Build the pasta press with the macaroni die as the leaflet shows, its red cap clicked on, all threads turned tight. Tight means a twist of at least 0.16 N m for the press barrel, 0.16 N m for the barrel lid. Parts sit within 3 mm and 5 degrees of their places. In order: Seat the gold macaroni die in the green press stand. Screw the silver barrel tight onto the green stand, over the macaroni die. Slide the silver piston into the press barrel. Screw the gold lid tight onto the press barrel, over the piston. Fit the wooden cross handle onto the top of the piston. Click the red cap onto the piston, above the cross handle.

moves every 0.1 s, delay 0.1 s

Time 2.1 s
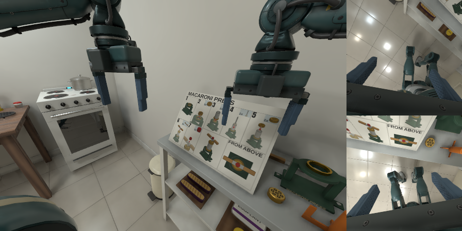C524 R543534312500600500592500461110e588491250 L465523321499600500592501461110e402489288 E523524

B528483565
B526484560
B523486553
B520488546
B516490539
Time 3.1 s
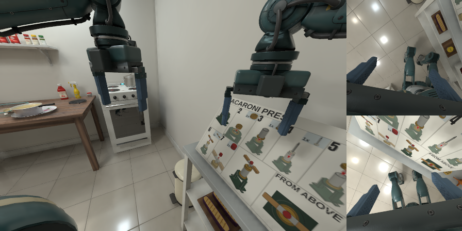C524 R543534312500600500592500461110e589491253 L465523321499600500592501461110e402489287 E523524

hold
hold
E499500
E486502
E461505
E429509
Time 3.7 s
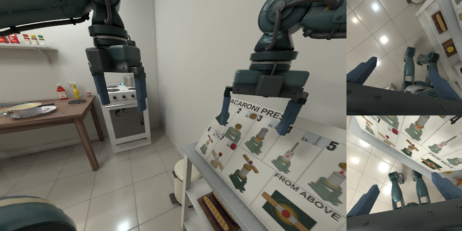C524 R542534313500600500593500463110e589491255 L464523320499600500593501463110e401489285 E522524

E397512
E373515
E358517
E355518
E364517
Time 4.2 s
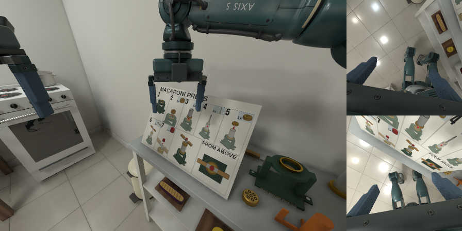C528 R491532324500600500599500517110e561490299 L420522289499600500599501517110e385488227 E491528

E384514
E414510
E449506
hold
hold
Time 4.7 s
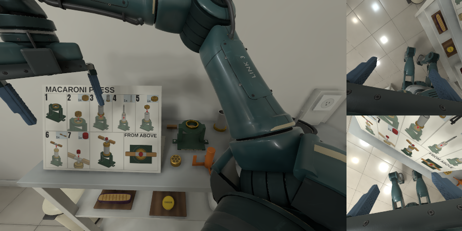C532 R440531306500600500574500567110e512488323 L399520238500600499574501567110e404486167 E458532

hold
hold
hold
hold
R507497502
R517496505500499500460
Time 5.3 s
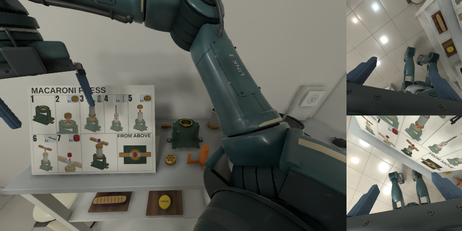C532 R436530303500600500570500571110e508488323 L399520233500600499570501571110e407486162 E455532

R531507510500497500460
R543520514500495500460
R548528515500495500464e547514523
R549532515500496499500e548517520
R549534515500496499500e548522518
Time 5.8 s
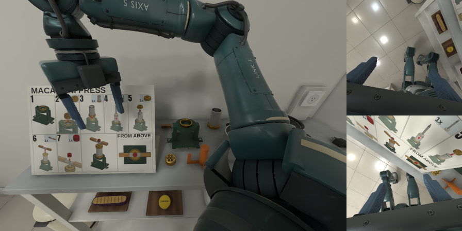C532 R454537309500600500566500575078e525492333 L399520233500600499570501571110e407486162 E455532

R548535515500496500500e549527516
R547537515500496500500e548530512
R545538514500496499500
R538537511500496499500
R530535509500497499500
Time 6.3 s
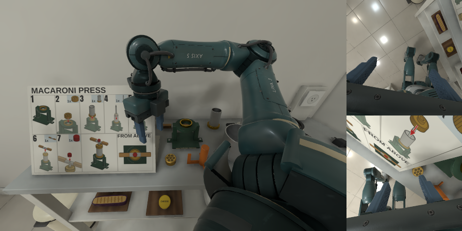C532 R483559318500600500559500581060e552508341 L399520233500600499570501571110e407486162 E455532

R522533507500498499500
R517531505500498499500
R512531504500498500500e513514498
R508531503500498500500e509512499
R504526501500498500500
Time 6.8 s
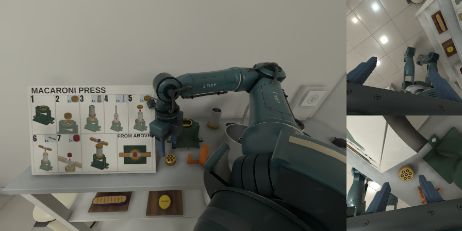C532 R493576321500600500556500583060e565521341 L399520233500600499570501571110e407486162 E455532

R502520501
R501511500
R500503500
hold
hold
